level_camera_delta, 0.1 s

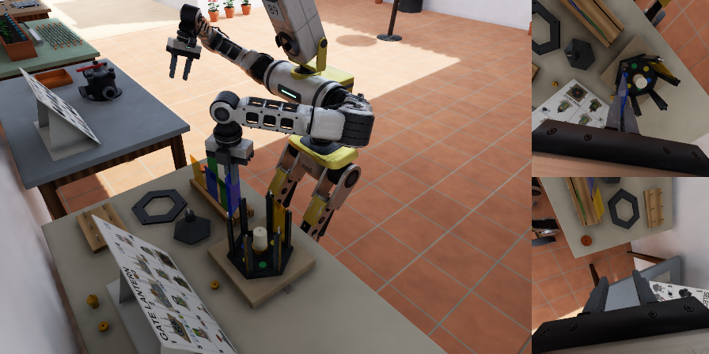R -323 485 1223, -31 92 -24, -73 -39 -56, 42. L -97 570 722, 0 100 1, 93 0 -38, 2. Base. Camera 873, -1 62 79, 100 1 0

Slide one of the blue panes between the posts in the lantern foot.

L500526500500500500498 B500500500
